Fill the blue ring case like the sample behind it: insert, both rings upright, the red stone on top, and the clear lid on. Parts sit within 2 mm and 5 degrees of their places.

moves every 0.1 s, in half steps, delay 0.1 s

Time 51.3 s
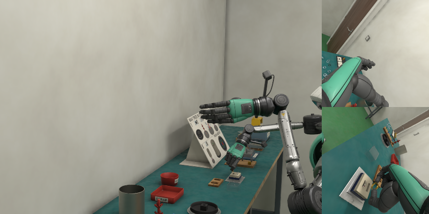C510 R592671758468594508463495407009t517530607i518564608m507544567r490542560l478541555e695614778 L545563604421513560560499580096t515512623i521394624m504394625r487393622l472396602e613630553

R506514502
R500510502500500502500
R498506500
R498506500
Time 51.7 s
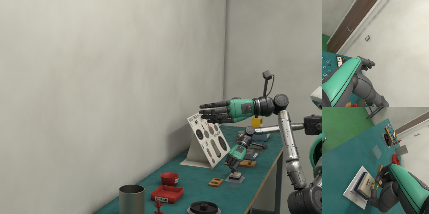C510 R592673758467594508464495407009t517530607i518564608m507544567r490542560l478541555e696615778 L545563604421513560560499580096t515512623i521394624m504394625r487393622l472396602e613630553

R498506500498500498500
R500508500498500494500
R500506500496500494500t500502499i500497499m500500501
R500506502496500494500
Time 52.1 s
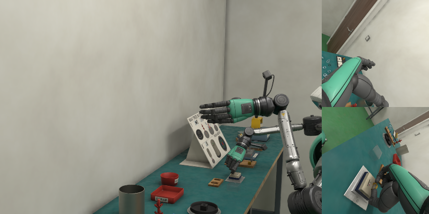C510 R592675758469595508464495407008t517530606i518562608m507544567r490542560l478541555e695616778 L545563604421513560560499580096t515512623i521394624m504394625r487393622l472396602e613630553

R500504500498500496500
hold
hold
Rt501503499i501496499
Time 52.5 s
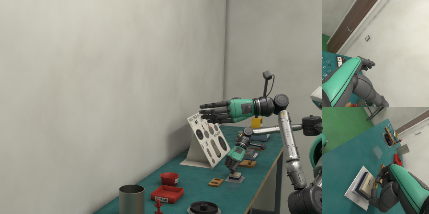C510 R592675758471596506463495407008t517530606i518563608m507544568r490542560l478541555e694616777 L545563604421513560560499580096t515512623i521394624m504394625r487393622l472396602e613630553

Rm500500499r500500499l501500499
Ri501495498m500500498
Rt500504498r500500498l500500498
Rm500500498r500501498
hold
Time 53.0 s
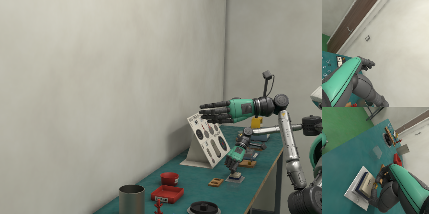C510 R592675758471596506463495407008t518530607i518562607m507544566r490542559l479541554e694616777 L545563604421513560560499580096t515512623i521394624m504394625r487393622l472396602e613630553

hold
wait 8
Rt500503498i500497499m500500499
Rt500501500i500499500m500500499
Rt500499500i500501500m500500501
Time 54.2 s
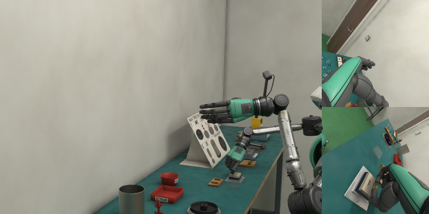C510 R592675758471596506463495407008t517530607i518563608m507544565r490542558l478541553e694616777 L545563604421513560560499580096t515512623i521394624m504394625r487393622l472396602e613630553

Rt500498500i500501500m500500501
Rt500497500i500502500
Rt500497500i500503500
Rt500496500i500504500
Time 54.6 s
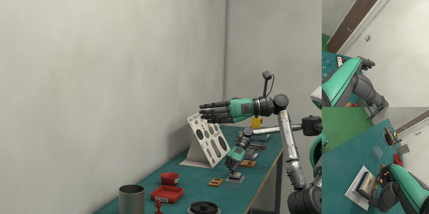C510 R592675758471596506463495407011t517528606i518564608m507544565r490542558l478541553e694616777 L545564604421513560560499580096t515512623i521394624m504394625r487393622l472396602e613630553

Rt500496501
Ri500501500
Rt500498501
hold
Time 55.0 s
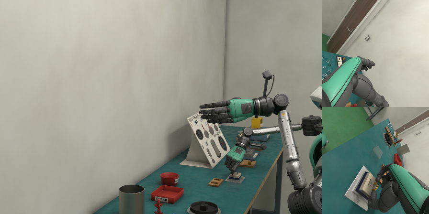C510 R592675758471596506463495407016t517525607i518567608m507544565r490542558l478541553e694616777 L545563604421513560560499580096t515512623i521394624m504394625r487393622l472396602e613630553

R500500502
R500498502
R500492500
R500484500
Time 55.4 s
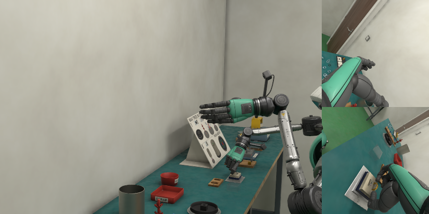C510 R592675758471596506463495407017t517524607i518567608m507544565r490542558l478541553e694616777 L545563604421513560560499580096t515512623i521394624m504394625r487393622l472396602e613630553

R502476500t500501500i499501500m500499503r500500502l500499502
R502472500t500502499m500500506r500501503l500499504
R500478498m500500506r500498506l500499503
Rm500500505
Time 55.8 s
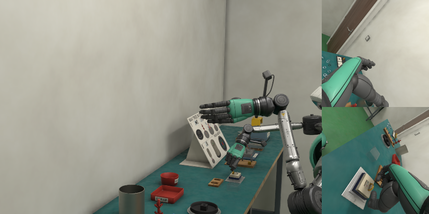C510 R592670758471596506463495407016t517525607i517568608m507544570r490543560l478540555e695615777 L545563604421513560560499580096t515512623i521394624m504394625r487393622l472396602e613630553

R500498500r500500502l501500502
Rr500500502
Rm500500501
Rl500500502
Rr500499501
hold
R502502500
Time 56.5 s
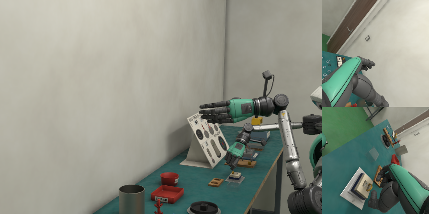C510 R592670758471596506463495407015t517526606i517568608m507543574r490540566l479539559e695614777 L545563604421513560560499580096t515512623i521394624m504394625r487393622l472396602e613630553

R512508495
R521514491
R520516493
R516516493
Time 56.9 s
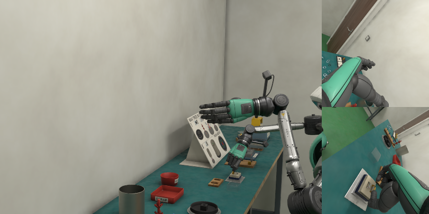C510 R595672757471596506463495407015t517526606i517568608m507543574r490540566l478539559e697615778 L545563604421513560560499580096t515512623i521394624m504394625r487393622l472396602e613630553

R510518495
R504516496
R500510498
hold
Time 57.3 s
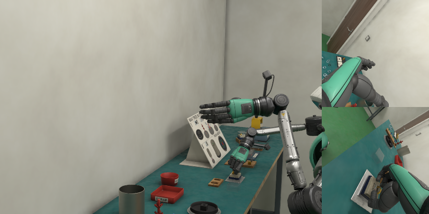C510 R597675756471596506463495407015t517526606i517568608m507543574r490540566l478539559e699616778 L545563604421513560560499580096t515512623i521394624m504394625r487393622l472396602e613630553

hold
hold
Rt500500501
hold
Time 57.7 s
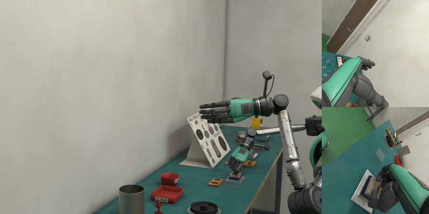C510 R597675756471596506463495407015t517526606i517568608m507543574r490540566l478539559e698616778 L545563604421513560560499580096t515512623i521394624m504394625r487393622l472396602e613630553

hold
hold
Rt501500500
hold
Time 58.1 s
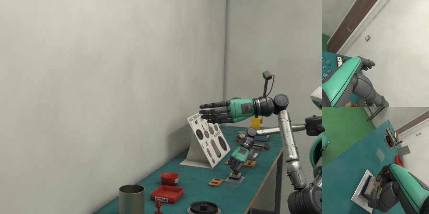C510 R597675756471596506463495407015t517526606i517568608m507543574r490540566l478539559e698616778 L545563604421513560560499580096t515512623i521394624m504394625r487393622l472396602e613630553

hold
hold
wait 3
Rt501499501
hold
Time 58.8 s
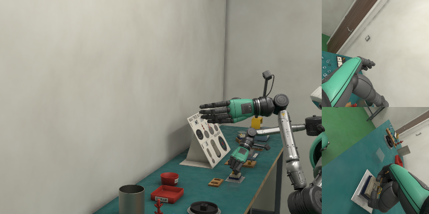C510 R597675756471596506463495407015t517526606i517568608m507543574r490540566l478539559e698616778 L545563604421513560560499580096t515512623i521394624m504394625r487393622l472396602e613630553

hold
hold
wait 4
R498500498
R496500496
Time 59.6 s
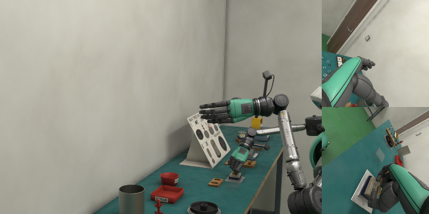C510 R597675756471596506463495407015t517526607i517568608m507543574r490540566l478539559e698616778 L545563604421513560560499580096t515512623i521394624m504394625r487393622l472396602e613630553

R496498494
R496496494
R496496494
R498496494t499501499
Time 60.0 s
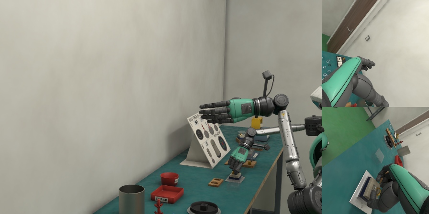C510 R596675755471596506463495407016t518525607i517568608m507543574r490540566l478539559e698616778 L545564604421513560560499580096t515512623i521394624m504394625r487393622l472396602e613630553

R498496496
R498496496e496490502
R498496496e496492502
R498498496
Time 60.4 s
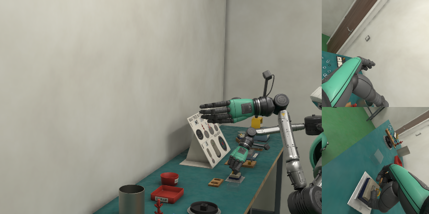C510 R596674754471596506463495407015t517525606i517568608m507543574r490540566l478539559e697615778 L545563604421513560560499580096t515512623i521394624m504394625r487393622l472396602e613630553

R498498496
hold
R502498502
R502494506
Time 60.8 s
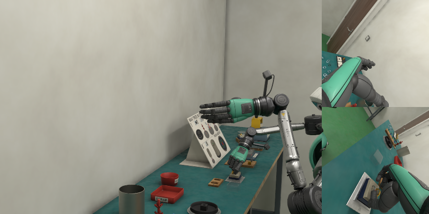C510 R595674754471596506463495407015t517525606i517568608m507543574r490540566l478539559e697615778 L545563604421513560560499580096t515512623i521394624m504394625r487393622l472396602e613630553

R499484512
R497478514
R499484510
hold
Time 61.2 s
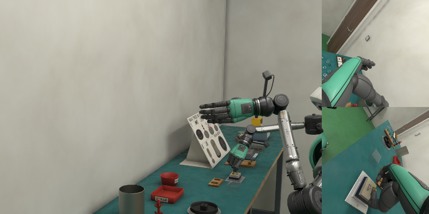C510 R595671756471596506463495407015t517526606i517568608m507543574r490540566l478539559e697614778 L545563604421513560560499580096t515512623i521394624m504394625r487393622l472396602e613630553

R500498500
hold
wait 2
R502512498
R504524496
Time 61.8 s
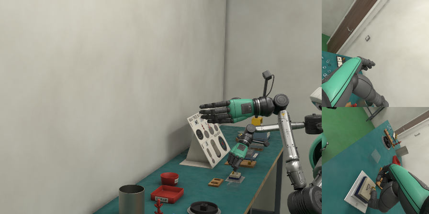C510 R595671756471596506463495407015t517526606i517568608m507543574r490540566l478539559e697614778 L545563604421513560560499580096t515512623i521394624m504394625r487393622l472396602e613630553

R504522494
R501510492
R499502492
R498500494
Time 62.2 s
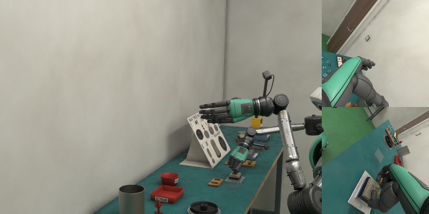C510 R596674755471596506463495407015t517526606i517568608m507543574r490540566l478539559e698615778 L545563604421513560560499580096t515512623i521394624m504394625r487393622l472396602e613630553

R498498496
R498498494
R498498494
R498498494
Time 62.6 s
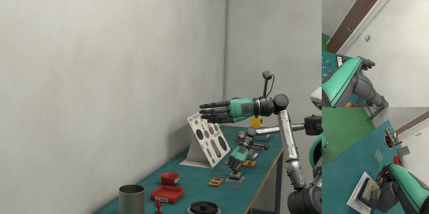C510 R595674754471596506463495407015t517525606i517568608m507543574r490540566l478539559e697615778 L545563604421513560560499580096t515512623i521394624m504394625r487393622l472396602e613630553

Rt501501500
R498500496
hold
hold
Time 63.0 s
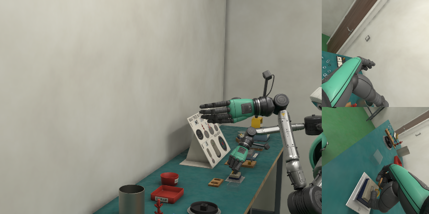C510 R595674754471596506463495407016t517525606i517568608m507543574r490540566l478539559e697615778 L545563604421513560560499580096t515512623i521394624m504394625r487393622l472396602e613630553

hold
R500502500
R502502502
R502504504t501502500
R502502506t500501500
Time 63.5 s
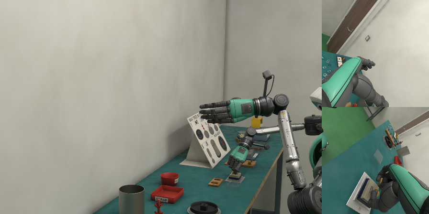C510 R595674754471596506463495407015t517526606i517568608m507543574r490540566l478539559e697615778 L545564604421513560560499580096t515512623i521394624m504394625r487393622l472396602e613630553

R506500506
R506498506
R504498504
R502500502t500499500
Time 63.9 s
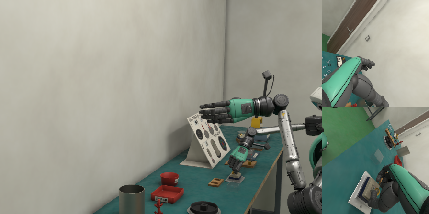C510 R596674755471596506463495407014t517526606i517568608m507543574r490540566l478539559e698615778 L545563604421513560560499580096t515512623i521394624m504394625r487393622l472396602e613630553

hold
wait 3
Li501500500r500508501l500501501
R500498500 Li502500500m501500500r500538496l502520507
Lm502500500r502562471l505552498
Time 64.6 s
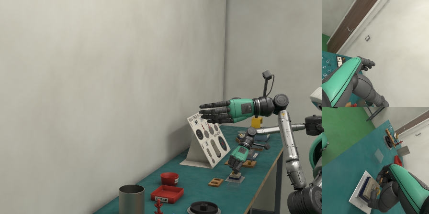C510 R596674755471596506463495407015t517526606i517568608m507543574r490540566l478539559e698616778 L545563604421513560560499580096t515512623i522395624m504394625r487399622l472397603e613630553

Li502500500r502552451l507562471
Lr503524452l505539452
Ll502512464
Ll500499484
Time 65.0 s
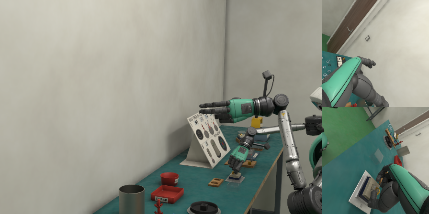C510 R596674755471596506463495407015t517526606i517568608m507543574r490540566l478539559e698615778 L545563604421513560560499580096t515512623i524395624m506394625r490460569l479462565e613630553

hold
R502488500 Lr500500499l500499497
R502470502 Ll500500498
R511456513
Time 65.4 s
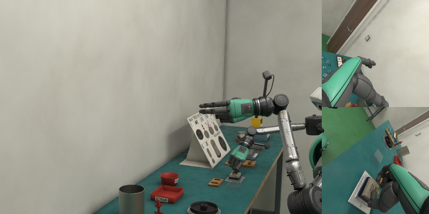C510 R596671756471596506463495407015t517526606i517568608m507543574r490540566l478539559e699615778 L545563604421513560560499580096t515512623i524395624m506394625r490459566l478461560e613630553

R526456532e526480504
R543460553e538480505
R554460568
R561462574
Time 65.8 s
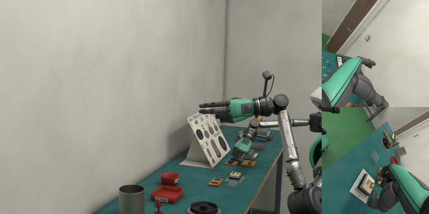C510 R602664763471595506463495407015t517526606i517568608m507543574r490540566l478539559e703612779 L545564604421513560560499580096t515512623i524395624m506394625r490460566l478461560e613630553

R561462574
R561462574
R561462574
R561462576
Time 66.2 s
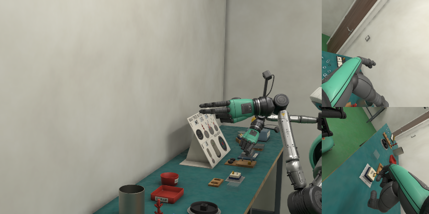C510 R615656779471595506463495407015t517526606i517568608m507543574r490540566l478539559e714610779 L545563604421513560560499580096t515512623i524395624m506394625r490460566l478461560e613630553

R561462576
R559462572
R556464568e516488497
R546470557e508486499
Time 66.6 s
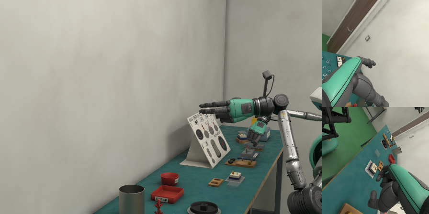C510 R627648794471595506463495407015t517526606i517568608m507543574r490540566l478539559e720609778 L545563604421513560560499580096t515512623i524395624m506394625r490460566l478461560e613630553

R535478542
R522486526
R509494513
hold
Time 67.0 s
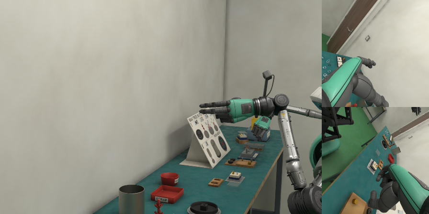C510 R634644802471595506463495407015t517526606i517568608m507543574r490540566l478539559e721607778 L545563604421513560560499580096t515512623i524395624m506394625r490460566l478461560e613630553

hold
hold
L500500500
L496506506496502498500
L489518515490508495500e496506506
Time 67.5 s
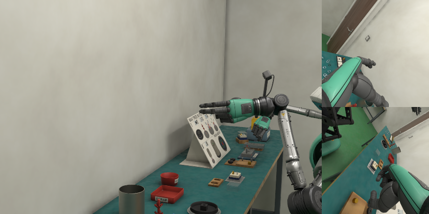C510 R634644802471596506463495407015t517526606i517568608m507543574r490540566l478539559e721607778 L545564604421513560560499580096t515512623i524395624m506394625r490460566l478461560e613630553

L482532525483512491500e491514511
L475548538477518486500e487518517
L470560552471526486500e484520525
L469574568463532485500e482526529
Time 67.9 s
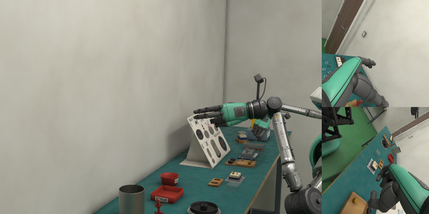C510 R634644802471596506463495407015t517526606i517568608m507543574r490540566l478539559e721607778 L541572611429528565568505573096t515512623i524395624m506394625r490460566l478461560e611632555

L472584584457540485500e480526533
L479590601453548487500e475526540
L488596615451556491500e473528546
L499598630448564497500e470528554
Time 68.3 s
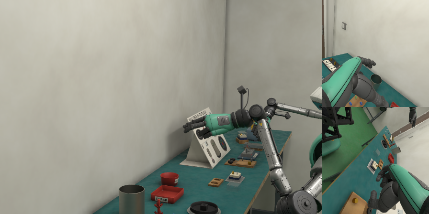C510 R634644802471596506463495407015t517526606i517568608m507543574r490540566l478539559e721607778 L536591629454555569587516546096t515512623i524395624m506394625r490460566l478461560e607637562

L513598641446572502500e470526560
R500498500 L530596650445580508500e468520564
L546592655447584514500e469516568
L562588656451588521500e469512572
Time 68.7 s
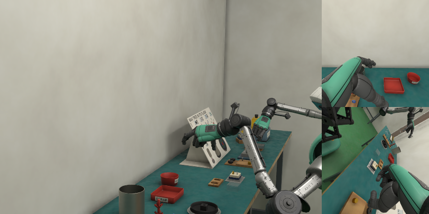C510 R634644802471596506463495407015t517526606i517568608m507543574r490540566l478539559e721607778 L541612658486581558596525487096t515512623i524395624m506394625r490460566l478461560e601642574

L574580653454590527500
L582578646458590533500
L589572634464590536500e477496571
L592568620467588538500e479490567
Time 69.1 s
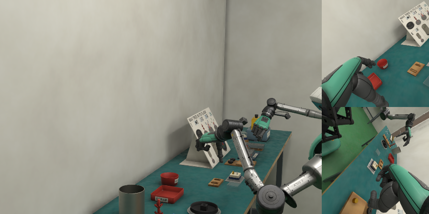C510 R634644802471596506463495407015t517526606i517568608m507543574r490540566l478539559e721608778 L556629688497595532562527426096t515512623i524395624m506394625r490460566l478461560e594643589

L593562606471584538500e482486563
L588558592478578537500e486486559
L581554578480570535500e488484553
L572550563484564531500e491484547
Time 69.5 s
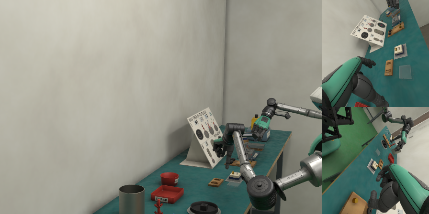C510 R634644802471596506463495407015t517526606i517568608m507543574r490540566l478539559e721607778 L574642709485598516504517402096t515512623i524395624m506394625r490460566l478461560e590640603

L563542550486556527500e493484542
L552536538488546523500e496486534
L538528527493536520500e498488526
L527520518495526512500e499494516
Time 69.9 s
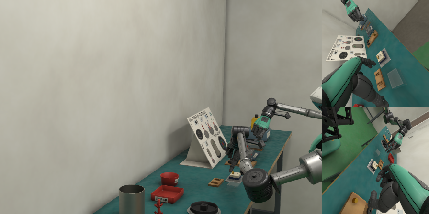C510 R634644802471596506463495407015t517526606i517568608m507543574r490540566l478539559e721607778 L585651719472595514465503406096t515512623i524395624m506394625r490460566l478461560e589637612

L515510511498514506500e499496510
hold
L500500500500502502500
L500500498
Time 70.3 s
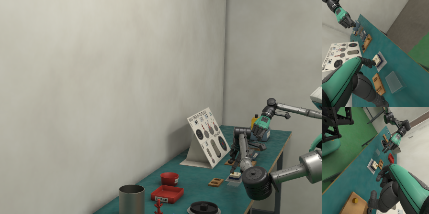C510 R634644802471596506463495407015t517526606i517568608m507543574r490540566l478539559e721607778 L588653721469594515456500410096t515512623i524395624m506394625r490460566l478461560e588635615

L500500498500500500500
L500502500t500498501i500505501m500502500
L498514500t500493501i500511501m500508500
L498532500t500489501i500507501m500512500
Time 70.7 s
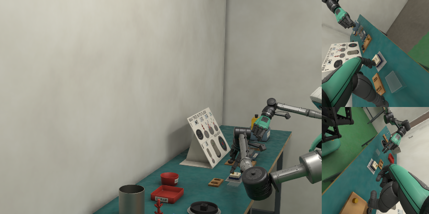C510 R634644802471596506463495407015t517526606i517568608m507543574r490540566l478539559e721607778 L588654721469594515456500410096t515511623i524398625m506395625r490460566l478461560e588636615

L498546500t500493501i500505500m500511500
L498550502t500495500i500504500m500505500
L498544500t500494501i500502500
L498534500t501474500i499511501m500511499r500500498l501500498
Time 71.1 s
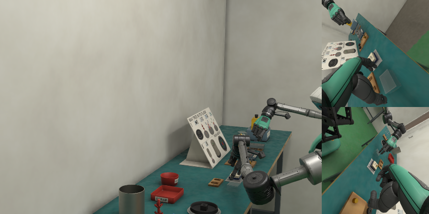C510 R634644802471596506463495407015t517526606i517568608m507543574r490540566l478539559e721607778 L587663721469594515456500410079t515501625i524407626m506407625r490460566l478461560e590639613

L500522500t500499500i499500500m500501500r500501500l501500500
Li500499499
Lr500500501l500500501
hold
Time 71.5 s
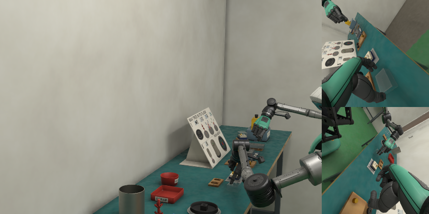C510 R634644802471596506463495407015t517526606i517568608m507543574r490540566l478539559e721607778 L587667721469594515456500410072t515496625i523409625m506409625r490460566l479461559e591641612

hold
hold
L500514498
L500530498500500498500
L500538498
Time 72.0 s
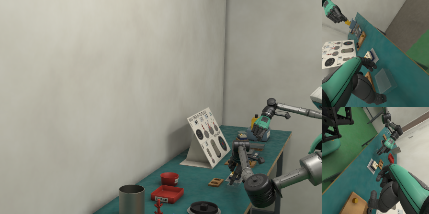C510 R634644802471596506463495407015t517526606i517568608m507543574r490540566l478539559e721607778 L587670721470594515456500410075t515499625i524408625m506408625r490460566l479461560e591642612

L500532500
L502518500
L502506500
hold
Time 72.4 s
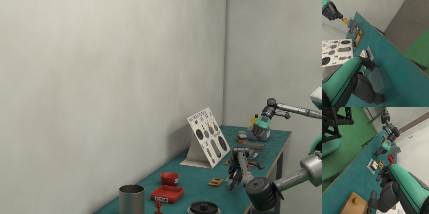C510 R634644802471596506463495407015t517526606i517568608m507543574r490540566l478539559e721607778 L587674721470594515456500410075t515499625i524408625m506408625r490460566l479461560e592644611

hold
Lt500496500i500507500m500505500
hold
Li500506500m500505500
Lt500497500i500506500m500505500
Lt500497500i500506500m500505500
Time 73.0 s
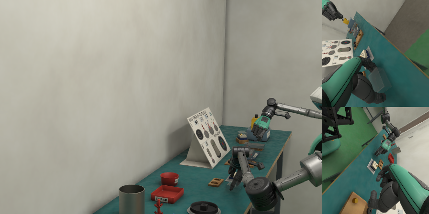C510 R634644802471596506463495407015t517526606i517568608m507543574r490540566l478539559e721607778 L587674721470594515456500410066t515495625i524415625m506413625r490460566l479461560e592644611

Lt500497500i500505500m500505500
Lt500497500i500505500m500505500
Lt500501500i500500501m500505500
Li500499500m501505500
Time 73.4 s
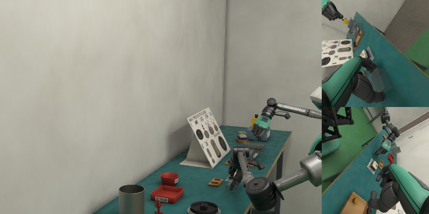C510 R634644802471596506463495407015t517526606i517568608m507543574r490540566l478539559e721607778 L587674721470594515456500410058t515493625i524420625m506419625r490460566l479461560e592644611

Lt500497500i500501500m501500500
Lt500491500i500504500m500501500r500500498l500500499
Lt500486500i500506500m500503499r500500497l501500497
Lm499505498
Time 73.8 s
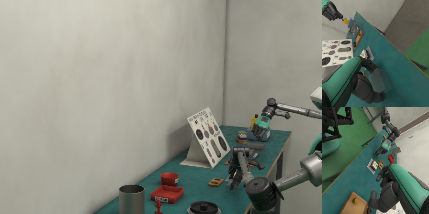C510 R634644802471596506463495407015t517526606i517568608m507543574r490540566l478539559e721607778 L587674721470594515456500410057t515493625i524421626m507420626r490460566l479461559e592644611

Lt501488499i499507499m500507498r500500497l501499497
Lr500500497
Lr500500497l500500498
Lr500500497l500500498
